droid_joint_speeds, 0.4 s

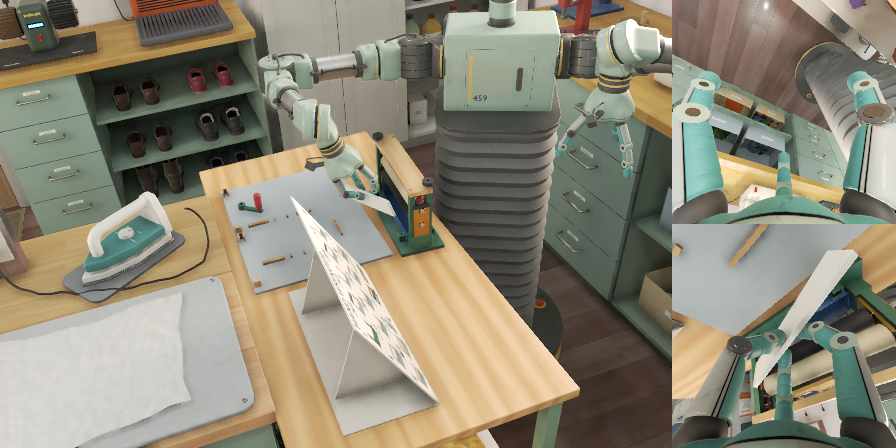R joints 97 72 -98 112 -96 100 46, 376 -316 1011, -18 35 -92, -74 56 36, 19, tips 0 -6 146, 20 12 147, -20 12 147. L joints 108 46 -81 117 -115 131 -63, 400 210 1154, 0 0 -100, 0 -100 0, 142, tips 0 82 147, 71 -41 147, -71 -41 147. Torso joints 400. Base. Camera 1642 -54 1875, -78 -21 -59, -19 98 -9

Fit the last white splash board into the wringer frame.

[-0.05, -0.01, -0.03, 0.17, 0.15, -0.22, 0.90, 0.97, 0.000, 0.000, 0.000, 0.000, 0.000, 0.000, 0.000, 0.000, 0.000, 0.00, 0.00, 0.00, 0.00, 0.00, 0.00, 0.00, 0.00, 0.000, 0.000, 0.000, 0.000, 0.000, 0.000, 0.000, 0.000, 0.000, 0.000, 0.000, 0.000, 0.000]
